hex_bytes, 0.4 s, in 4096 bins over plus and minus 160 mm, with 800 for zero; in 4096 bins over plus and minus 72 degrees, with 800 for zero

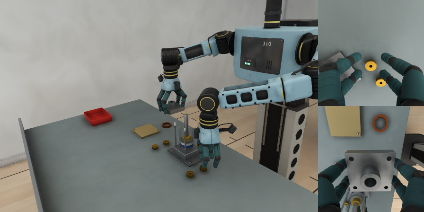R 33 391 965, 0 100 0, 84 0 55, 74, tips 19 -46 131, 19 44 132, -19 44 132, -19 -46 132. L 140 487 694, 0 100 0, 5 0 -100, 34, tips 18 25 131, 19 -25 131, -19 -25 131, -19 25 131. Base. Camera 530, -2 37 93, 100 6 0

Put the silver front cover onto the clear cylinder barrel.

52D7025868008008007968008277F48007D97E68007D87E78008287E77F97F6804800800800B25800800800800800800800800800800800800800800800
